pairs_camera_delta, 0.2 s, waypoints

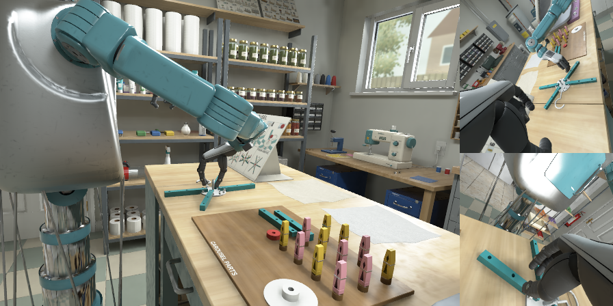R -59 92 865, -14 97 20, -97 -17 15, 24, tips 14 29 125, 22 68 127, 3 68 127. L -265 -179 1087, -5 98 19, -93 -12 36, 36, tips 15 -12 112, 15 -82 113, 6 -44 74. Base. Camera 316, 5 -98 -19

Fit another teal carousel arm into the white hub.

R: position x=+23 y=-10 z=-20 rotation rx=-1.0 ry=+15.8 rz=+2.7 grip=+1 thumb thumb_x=+1 thumb_y=-2 thumb_z=-1 index index_x=-1 index_y=-1 index_z=-1 middle middle_x=+1 middle_y=+0 middle_z=-1 | L: position x=+0 y=+0 z=+0 thumb thumb_x=+0 thumb_y=+0 thumb_z=+1 index index_x=+0 index_y=+0 index_z=+0 middle middle_x=+0 middle_y=+0 middle_z=+0 | base forward=+0 left=+0 turn_left=+0.0
